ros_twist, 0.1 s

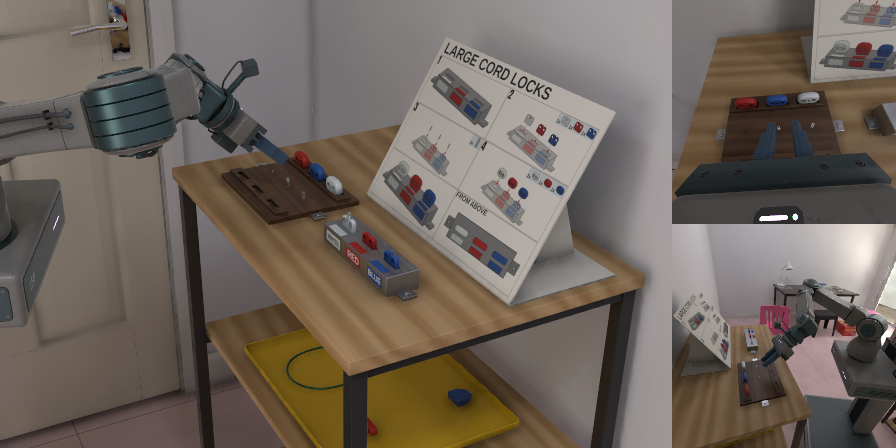R 544 192 930, 67 26 -70, 37 -93 1, 22. Camera 520 -1349 1559, 7 89 -44, 100 -8 -1

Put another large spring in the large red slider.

twist: {linear: {x: -0.009, y: 0.024, z: -0.067}, angular: {x: 0.00, y: 0.00, z: 0.00}}
gripper: {position: 0.022}
